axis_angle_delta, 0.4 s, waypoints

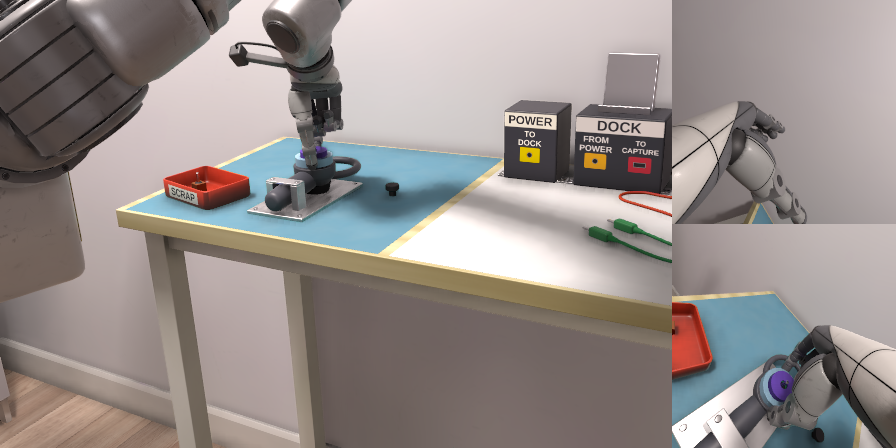R 544 79 865, -1 0 -100, 73 68 0, 34, tips 13 15 134, 17 83 136, 7 47 80, -11 44 71. L 386 531 1107, 84 -54 4, -54 -83 17, 104, tips 9 10 133, 25 -112 135, 6 -113 135, -11 -113 131. Base. Camera -121 -846 1185, 56 75 -36, 78 -62 -7

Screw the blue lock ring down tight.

right position: 0.1 -0.2 0.0; rotation: -0.01 0.00 -1.00 50.5; gripper: 1.7; thumb: 0.2 2.3 -0.4; index: 0.2 -2.4 -0.5; middle: 0.0 0.0 -0.5; ring: 0.0 0.0 -0.6
left position: 0.0 0.1 0.0; rotation: -0.98 0.05 -0.20 0.1
base: 0.0 0.0 0.0
